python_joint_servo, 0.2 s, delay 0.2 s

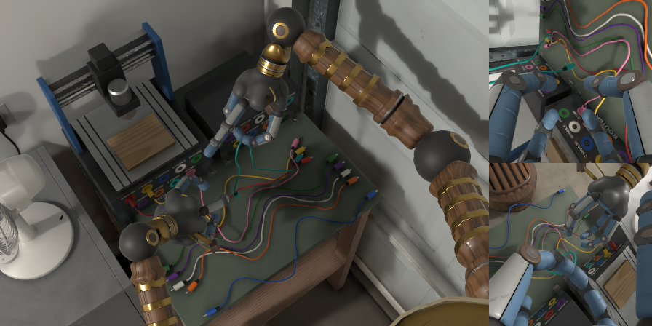R joints 39 67 -59 70 93 -104 17, 770 -226 1145, -19 55 -81, 97 23 -7, 0, tips 0 -6 163, 128 0 172, 0 9 163, -116 0 177. L joints -3 25 -13 89 44 -80 -3, 760 -106 985, 26 -72 -64, -82 19 -54, 62, tips 0 41 179, 40 0 178, 0 -41 179, -40 0 179. Torso joints 451. Base. Camera 158 167 2301, 42 -27 -87, -58 -81 -3
right.servo_j([0.685, 1.168, -1.036, 1.225, 1.629, -1.820, 0.303])
right.gripper.move(0.000)
right.move_thumb(0.000, -0.006, 0.163)
right.move_index(0.128, 0.000, 0.172)
right.move_middle(0.000, 0.009, 0.163)
right.move_ring(-0.116, 0.000, 0.177)
left.servo_j([-0.060, 0.438, -0.235, 1.560, 0.773, -1.396, -0.047])
left.gripper.move(0.062)
left.move_thumb(0.000, 0.041, 0.179)
left.move_index(0.040, 0.000, 0.178)
left.move_middle(0.000, -0.041, 0.179)
left.move_ring(-0.040, 0.000, 0.179)
torso.move(0.451)
base.move(0.000, 0.000, 0.000)

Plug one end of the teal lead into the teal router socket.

right.move_thumb(0.000, 0.003, 0.156)
right.move_index(0.129, 0.000, 0.171)
right.move_middle(0.000, -0.004, 0.153)
left.move_thumb(0.000, 0.040, 0.179)
left.move_index(0.041, 0.000, 0.178)
left.move_ring(-0.040, 0.000, 0.178)
